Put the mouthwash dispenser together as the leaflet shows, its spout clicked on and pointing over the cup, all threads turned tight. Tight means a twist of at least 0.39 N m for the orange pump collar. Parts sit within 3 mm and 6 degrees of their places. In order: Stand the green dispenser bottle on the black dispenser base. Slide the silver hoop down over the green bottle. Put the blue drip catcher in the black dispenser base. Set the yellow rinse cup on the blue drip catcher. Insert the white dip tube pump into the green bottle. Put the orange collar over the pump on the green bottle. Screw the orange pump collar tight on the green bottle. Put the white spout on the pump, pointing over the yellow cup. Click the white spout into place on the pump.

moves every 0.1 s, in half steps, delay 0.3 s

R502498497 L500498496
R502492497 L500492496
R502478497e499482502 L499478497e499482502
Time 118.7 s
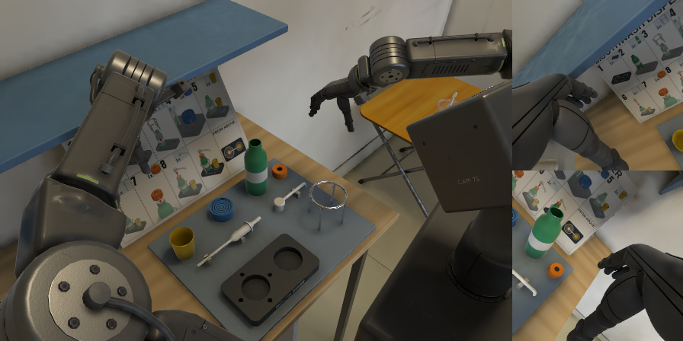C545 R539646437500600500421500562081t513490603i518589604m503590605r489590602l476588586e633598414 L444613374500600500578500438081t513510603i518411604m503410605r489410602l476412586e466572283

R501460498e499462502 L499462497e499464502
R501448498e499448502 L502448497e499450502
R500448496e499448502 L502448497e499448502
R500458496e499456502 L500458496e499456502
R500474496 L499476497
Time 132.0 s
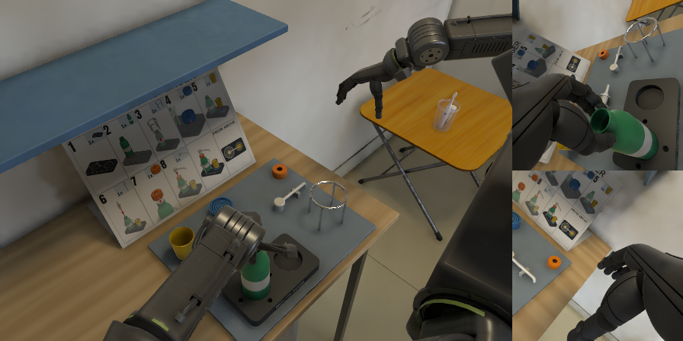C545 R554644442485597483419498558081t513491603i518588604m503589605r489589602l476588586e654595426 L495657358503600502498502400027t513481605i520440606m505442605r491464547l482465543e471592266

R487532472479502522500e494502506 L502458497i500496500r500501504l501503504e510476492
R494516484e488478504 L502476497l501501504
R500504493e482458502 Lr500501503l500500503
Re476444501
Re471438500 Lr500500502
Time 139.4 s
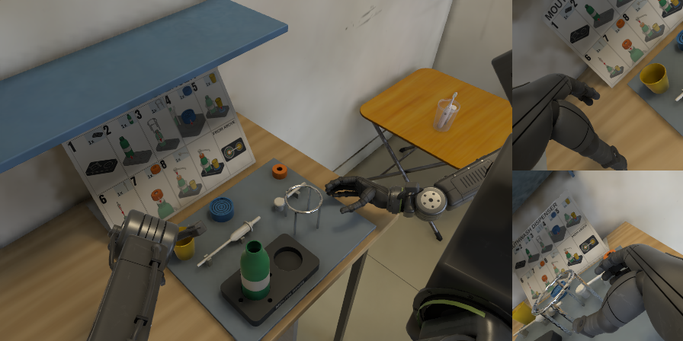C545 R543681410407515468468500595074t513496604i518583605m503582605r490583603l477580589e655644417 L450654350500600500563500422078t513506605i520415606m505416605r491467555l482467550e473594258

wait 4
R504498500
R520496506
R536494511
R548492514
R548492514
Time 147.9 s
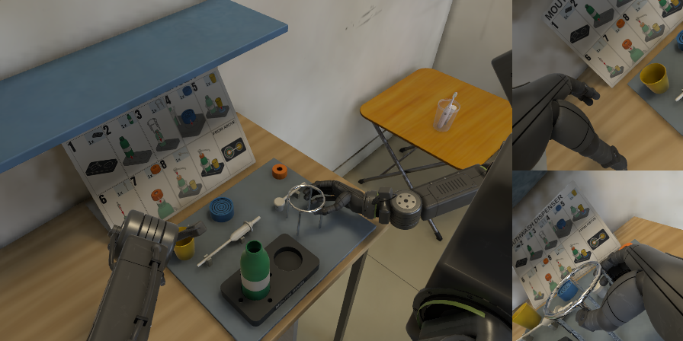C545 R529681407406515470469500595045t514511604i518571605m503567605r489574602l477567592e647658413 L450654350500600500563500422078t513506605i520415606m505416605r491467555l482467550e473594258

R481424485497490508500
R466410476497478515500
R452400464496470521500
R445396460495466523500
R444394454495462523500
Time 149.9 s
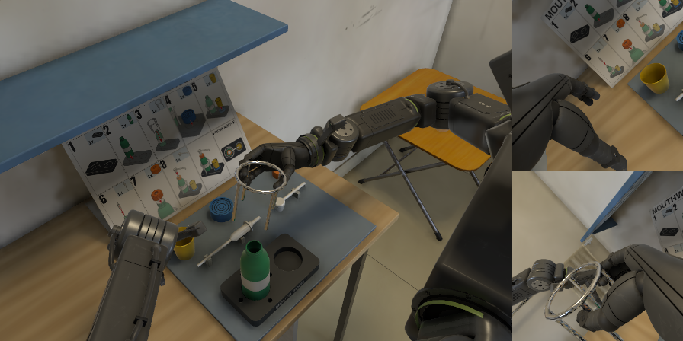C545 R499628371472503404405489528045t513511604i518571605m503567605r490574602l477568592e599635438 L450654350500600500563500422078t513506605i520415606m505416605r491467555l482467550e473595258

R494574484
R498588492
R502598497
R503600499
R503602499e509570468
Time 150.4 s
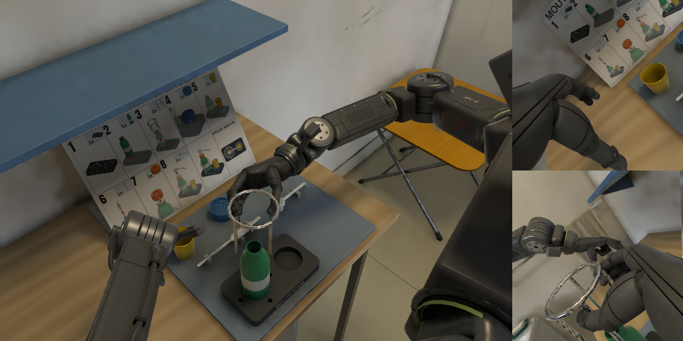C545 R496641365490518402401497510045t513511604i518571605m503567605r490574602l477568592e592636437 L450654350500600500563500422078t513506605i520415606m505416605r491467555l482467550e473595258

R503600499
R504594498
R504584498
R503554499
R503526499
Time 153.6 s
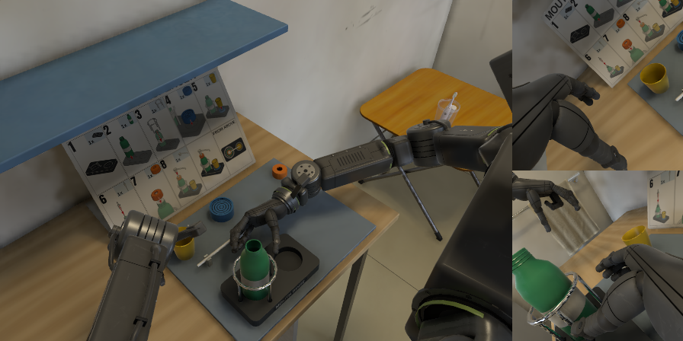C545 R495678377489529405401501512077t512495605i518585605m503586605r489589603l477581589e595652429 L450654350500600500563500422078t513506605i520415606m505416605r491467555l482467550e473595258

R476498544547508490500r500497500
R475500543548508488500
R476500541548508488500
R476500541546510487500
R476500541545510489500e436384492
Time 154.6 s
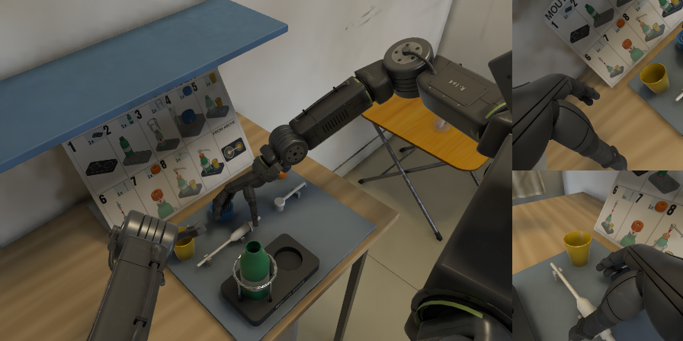C545 R484681397490584447404505527078t512494604i518584605m503585605r490585602l477583588e574609435 L450654350500600500563500422078t513506605i520415606m505416605r491467555l482467550e473595258

R474502540545510489500
R474502540545508489500
R472504539546508487500
R476504537545508489500e454508468
R484502525531506492500e473512480
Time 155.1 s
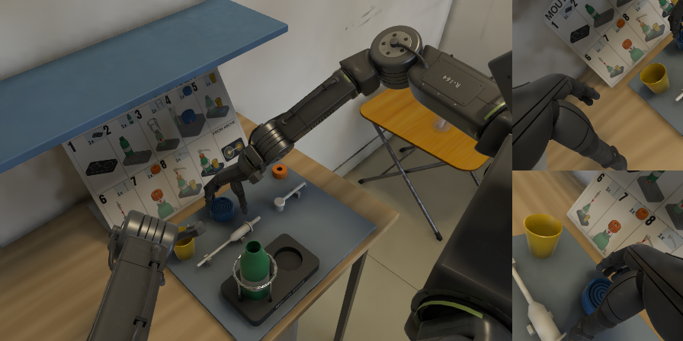C545 R478682407495598480406503535078t512494604i518584605m503585605r490585602l477583588e565603429 L450654350500600500563500422078t513506605i520415606m505416605r491467555l482467550e473595258

R494502513517504496500
hold
hold
hold
hold
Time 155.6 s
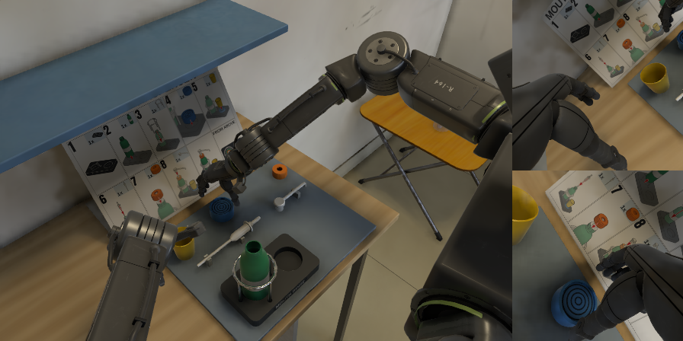C545 R474683413500600501408500539078t512494604i518584605m503585605r490585602l477583588e560604425 L450654350500600500563500422078t513506605i520415606m505416605r491467555l482467550e473595258

hold
hold
R506500499
hold
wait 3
Ri500501500r500499500
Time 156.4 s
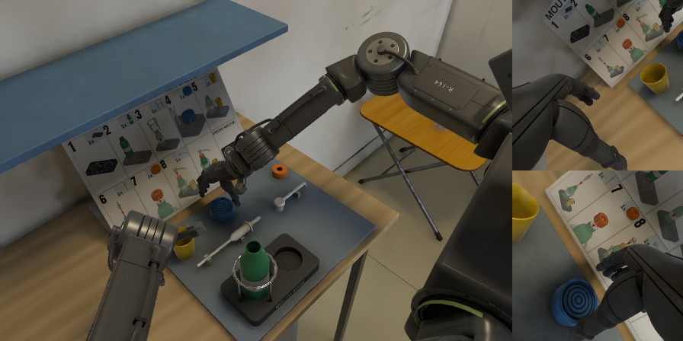C545 R474683413500600501408500539078t512494604i518584605m503585605r490585602l477583588e560604425 L450654350500600500563500422078t513506605i520415606m505416605r491467555l482467550e473595258

Rt500498500i501503500m500501501r500485499l500495502
Rt500497499i502504499m501503500r501460487l502471502
Rt500496499i502503499m502504500r502454466l505453485
Rr502469456l505460464
Rm501502500r501490469l502481463
Rl500498480
Ri500504499r500500497l500502493
R502500501t500502501i500499500m500497500l500501496
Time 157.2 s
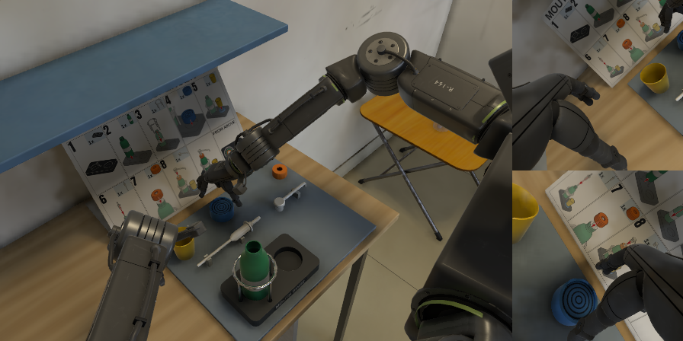C545 R474683413500600501408500539081t512490603i520585605m505589605r491534563l482532565e560604425 L450654350500600500563500422078t513506605i520415606m505416605r491467555l482467550e473595258

R503512499t500504501m500495500
R503526499t500507501i500497500m500495500
R503536499497498501500t500505501i500500499m500495500
R501536498m500495500
R503526499i501503498m500496500
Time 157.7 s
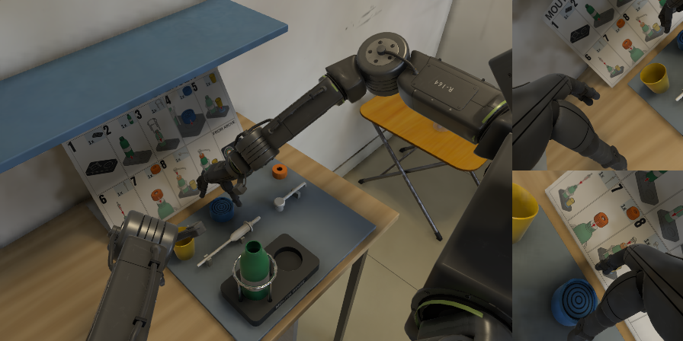C545 R474684413500600501408500539079t512492604i519582607m505586605r492534556l482533551e560605425 L450654350500600500563500422078t513506605i520415606m505416605r491467555l482467550e473595258

R503512499i501508498
hold
Rt500501499m500496500
Rt500502499m500495500
Rt500503500m500495500
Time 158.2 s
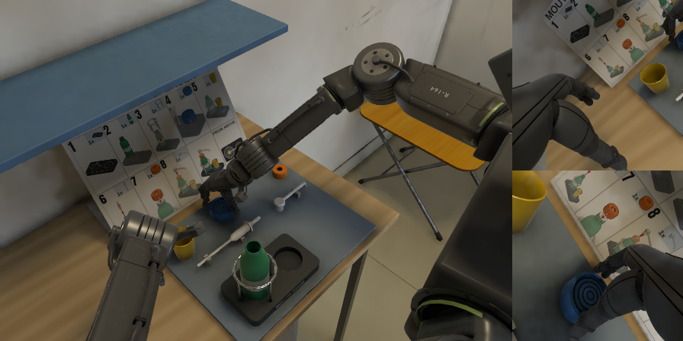C545 R474690413500600499408500538072t512497605i520583606m505580605r492534556l482533551e559609425 L450654350500600500563500422078t513506605i520415606m505416605r491467555l482467550e473595258

Rt500505500m500495500
Rt500505500m500495500
Rt500504500m500495500
Rt500504500m500495500
Ri500498501m500499500r500500499
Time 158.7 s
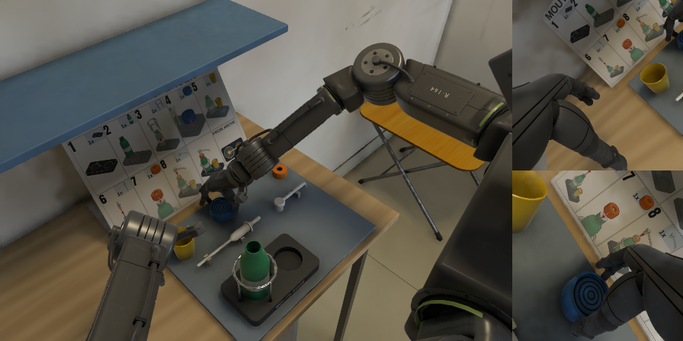C545 R474691413500600499408500538066t512501605i520587605m505573605r492534556l482533551e559609425 L450654350500600500563500422078t513506605i520415606m505416605r491467555l482467550e473595258

Rt500509500i499495501m500497499r500500498l501500498
Rt500515500i499493502m500494499r500500497
Rm500492499l501500498
Rt500513499i500495501m500489498r500500498l501500498
Rm500488498r500500498
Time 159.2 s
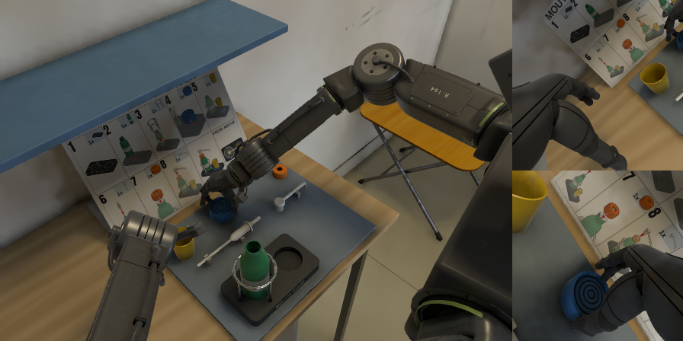C545 R474690413500600499408500538060t513505605i520583606m505572605r492534555l482533549e559609425 L450654350500600500563500422078t513506605i520415606m505416605r491467555l482467550e473595258

Rr500500498l500500498
Ri500499500r500500498l500500498
Rr500500498l500500498
R503496499
R504476498r500500498l500501498
R510454492500498500500e507468504
R529442473500492500500e517454511
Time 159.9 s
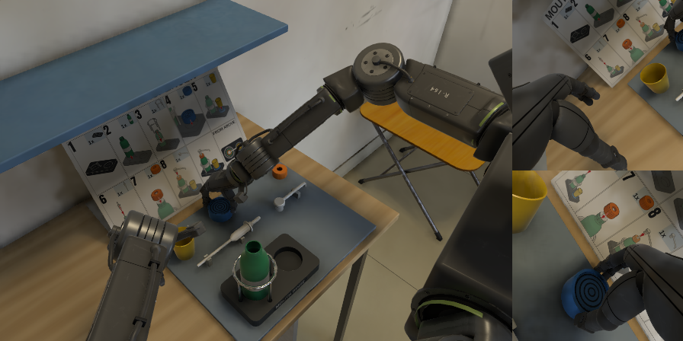C545 R474690413500600500408500538054t513507605i519577607m505572605r492534550l482533545e559609425 L450654350500600500563500422078t513506605i520415606m505416605r491467555l482467550e473595258

R551442454500486500500e533446519
R573448435500480500500t499512499r500501499l500501499
R585456424500476500500
R591468418501474498500
R593480415501472498500e534478517
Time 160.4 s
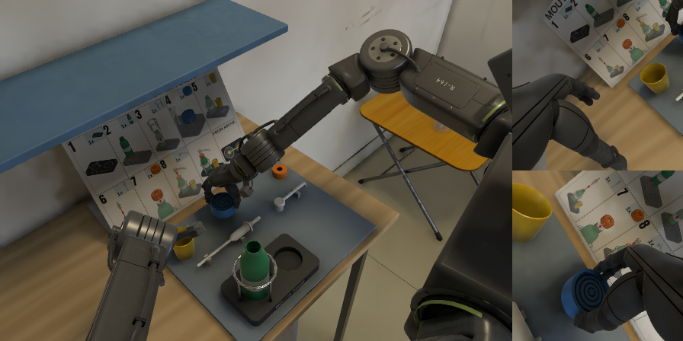C545 R479681408500600500406500533054t513507605i519577607m505572605r492534548l482534544e564600428 L450654350500600500563500422078t513506605i520415606m505416605r491467555l482467550e473595258

R594492413499472497500t499512499r499501500e526484512
R595498411499472497500e521494511
R594504413498474499500e515504510
R590508420498476499500
R568518439498482499500r500501499
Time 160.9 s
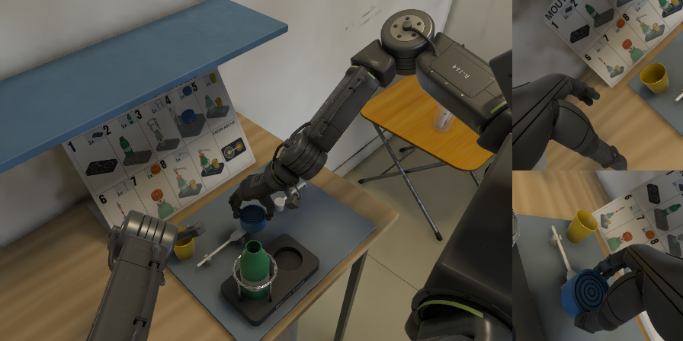C545 R499676390500600501401500514054t513507605i519577607m505572605r491535547l482535543e572596432 L450654350500600500563500422078t513506605i520415606m505416605r491467555l482467550e473595258

R544526462498488499500
R522522481
hold
hold
R503500499 L503498499
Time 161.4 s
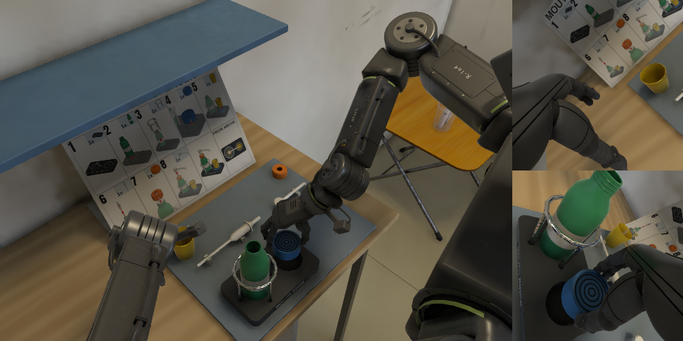C545 R513679376500600500400500500054t513507605i519577607m505572605r491536547l482535543e573600433 L450654350500600500563500422078t513506605i520415606m505416605r491467555l482467550e473594258

hold
R502502501
R502514501
R502526501
R500530500
R503530499
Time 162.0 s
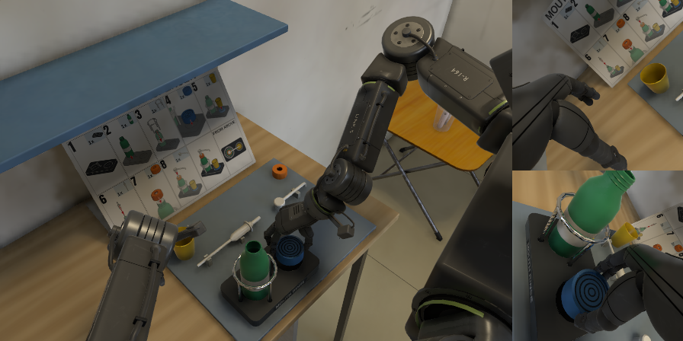C545 R514680376500600500400500499054t513507605i519577607m505572605r491536547l482535543e572601433 L450654350500600500563500422078t513506605i520415606m505416605r491467555l482467550e473594258

R502528501502500501500e492518497
R503526499
R503518499
hold
hold
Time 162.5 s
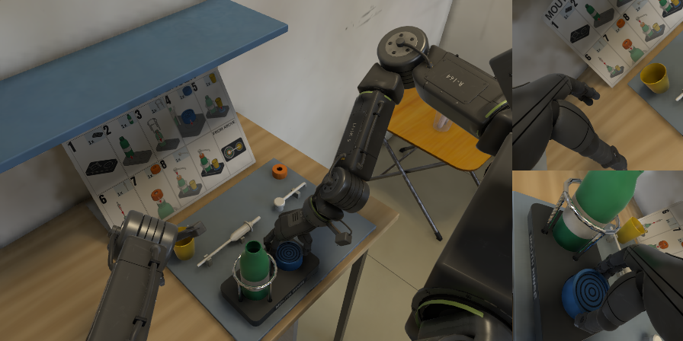C545 R514687376500600501400500499054t512508604i519577607m505573605r491536547l482535543e571606433 L450654350500600500563500422078t513506605i520415606m505416605r491467555l482467550e473595258

hold
hold
R503502495512498500500
R505500492521498501500
R505500489529500502500
R505498489532500502500
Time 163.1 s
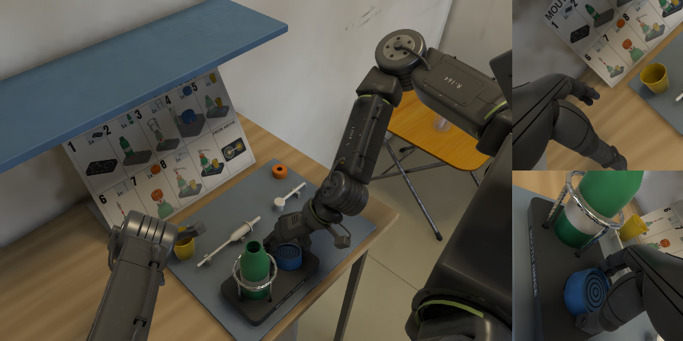C545 R514688376500600503400500499054t511508604i519577607m505573605r491536547l482535543e570607433 L450654350500600500563500422078t513506605i520415606m505416605r491467555l482467550e473595258

R505498489534500503500t502511500
R505496489532498502500
R504496491523498501500
hold
hold
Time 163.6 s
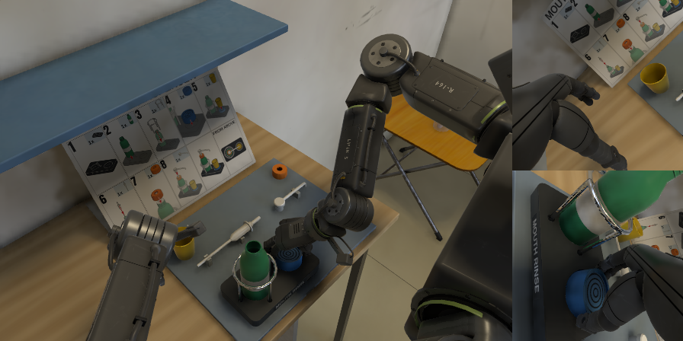C545 R514687376498597525400499499054t511508605i519577607m504573605r491536547l482535543e561606426 L450654350500600500563500422078t513506605i520415606m505416605r491467555l482467550e473595258

hold
R503500499
R502502501
R502504501e500500500
R502506501t503511499m501486498e498500499
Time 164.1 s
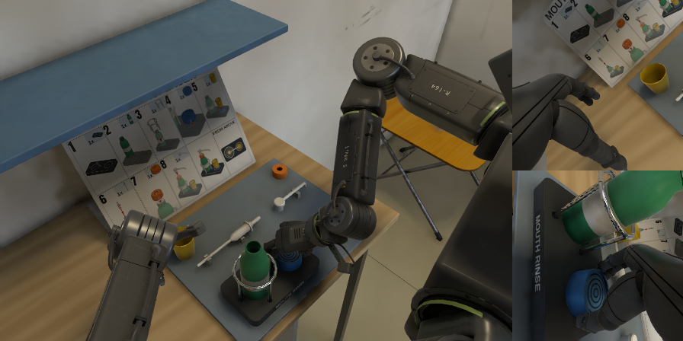C545 R514687375498595531400499499054t511508605i519577607m504573605r491536547l482535543e558606424 L450654350500600500563500422078t513506605i520415606m505416605r491467555l482467550e473595258

Re498500499
hold
R504500498
hold
hold
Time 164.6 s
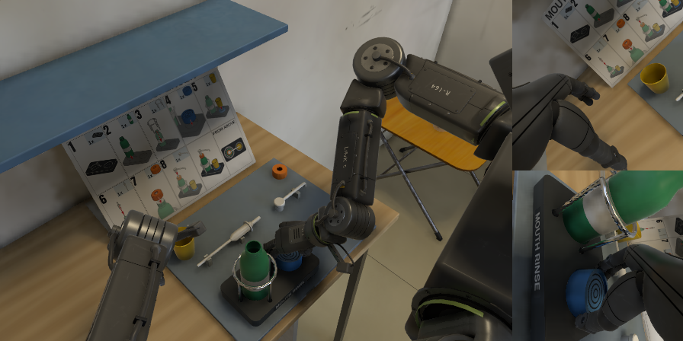C545 R513688376498595531400499499055t512507604i519577607m505572605r491536547l482535543e558606424 L450654350500600500563500422078t513506605i520415606m505416605r491467555l482467550e473594258

R504498498
R503494499
R504494498507500500500
R502494497516500498500
R500496496521500497500
R499496497523500498500
R501498498517500499500
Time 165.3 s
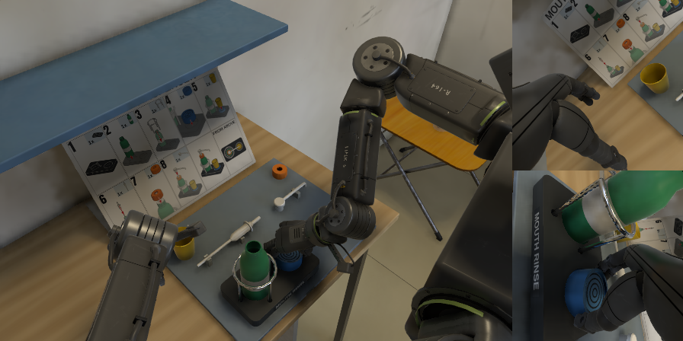C545 R514687376499594534400499499055t514507605i519577607m505572605r491536547l482535543e557605423 L450654350500600500563500422078t513506605i520415606m505416605r491467555l482467550e473594258

hold
Rt498513499m499488498
hold
hold
hold
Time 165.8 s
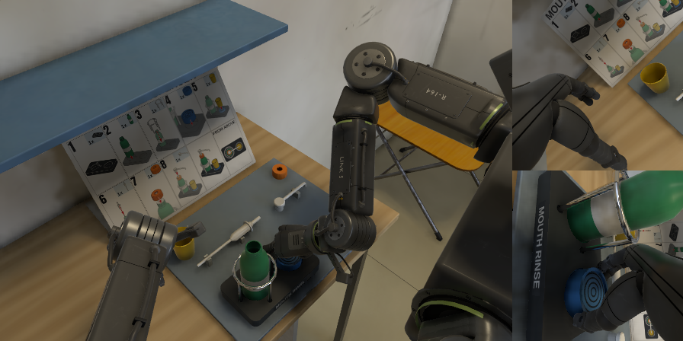C545 R513687376500590544400500499055t514507605i519577607m505572605r491536547l482535543e553605418 L449654350500600500563500422078t513506605i520415606m505416605r491467555l482467550e473594258

hold
R503498502
R502498504
hold
R502500501
Re496492495
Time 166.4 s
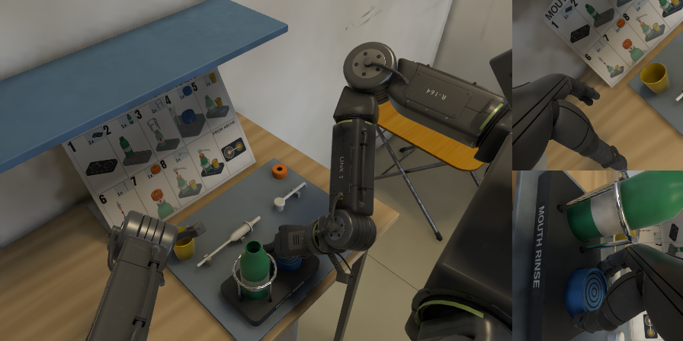C545 R513687376500590544400500499054t514507605i519577607m505572605r491536547l482535543e553605419 L450654350500600500563500422078t513506605i520415606m505416605r491467555l482467550e473594258

hold
Rt497512499m501488498
R503502499
R503506499t498509500m500491499
Rt500503500m499497500
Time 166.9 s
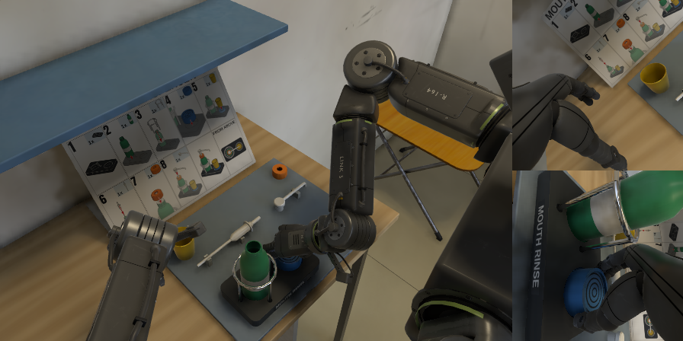C545 R513687376500590544400500499054t514507605i519577607m505572605r491536547l482535543e552604418 L450654350500600500563500422078t513506605i520415606m505416605r491467555l482467550e473595258

Rt501500500i500501500m499500500
Rt501499500i500502500m500501500
Rt501498500i500503500m500502500
Rt500498500i500502500m500502500
Rt500497500i500502500m500503500
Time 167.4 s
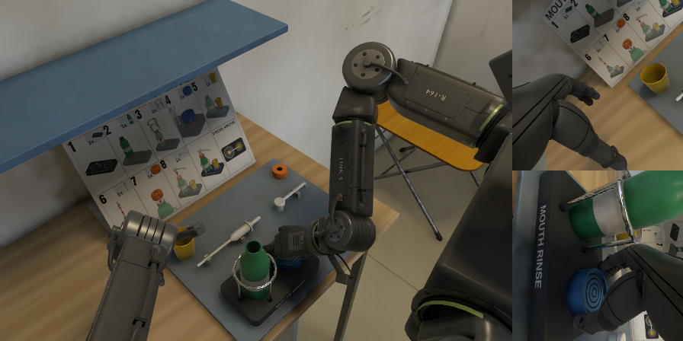C545 R513688376500590544400500499058t514505605i519578607m505573606r491536547l482535543e552605418 L450654350500600500563500422078t513506605i520415606m505416605r491467555l482467550e473595258

hold
Rt500497500i500502500m500502500r500500501l500500501
Rt499496500i500505499m500504500r500499503l500499503
Rt499496500i500506499
Rr500499505l501499504
R502496501i500501500l500500503
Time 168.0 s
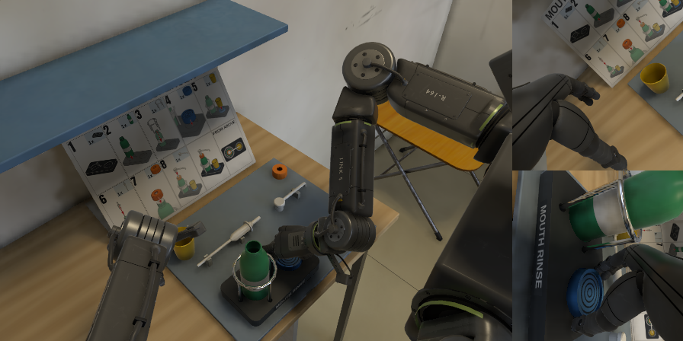C545 R513688376500590544400500499065t514502605i519581607m505577606r491536547l482535543e552605418 L450654350500600500563500422078t513506605i520415606m505416605r491467555l482467550e473595258

R501474503i500499500r500500503
R496450507498502499500t500497500i500499500m500503500r500500502l500500501
R475440524493506500500i500499500l500500501
R449446546486512503500i501499500r500500501
R423456567481518504500r500500501e544472535
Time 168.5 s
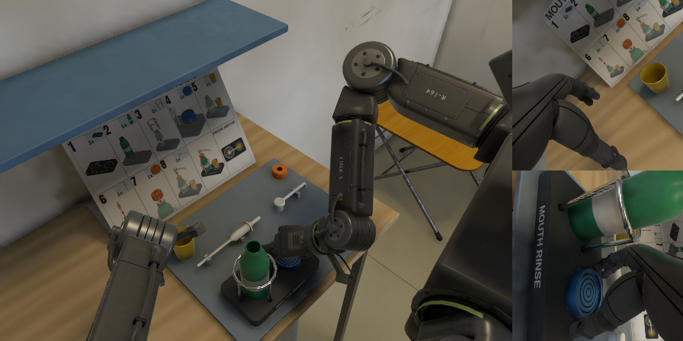C545 R513685376500590544400500499072t513498605i519584606m505580606r491535553l481534548e553602419 L449654350500600500563500422078t513506605i520415606m505416605r491467555l482467550e473595258

R407462578477522506500i500499500l501500501e536482528
R393466574474524507500e519494515
R384472558471524508500r500499501e501510503
R375482536471524508500l500499500e471520479
R370492509471526508500
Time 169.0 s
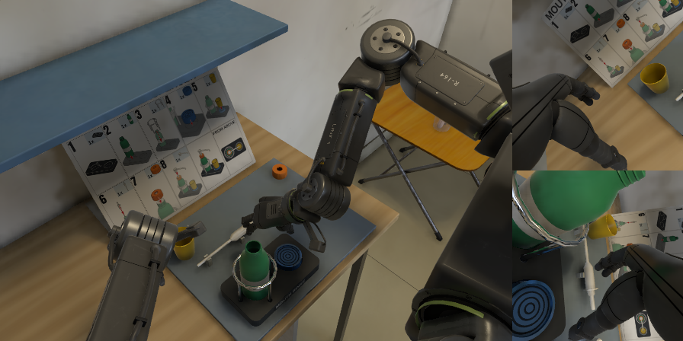C545 R499675387503595532401499510075t513495605i520583606m505583606r491534555l482534549e561596425 L450654350500600500563500422078t513506605i520415606m505416605r491467555l482467550e473594258

R369500485473526509500l500499500
R374508466474524507500
R388510459478520508500
R407510459481516507500
R442508472487512506500
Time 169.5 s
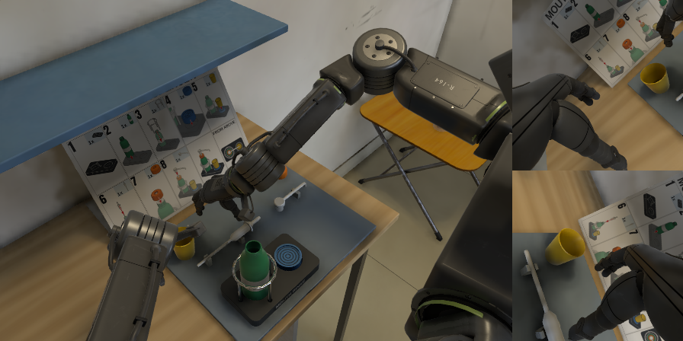C545 R471673391503599511404500529075t513495605i520583606m505583606r491533556l482533550e551603416 L449654350500600500563500422078t513506605i520415606m505416605r491467555l482467550e473595258

hold
hold
hold
hold
hold
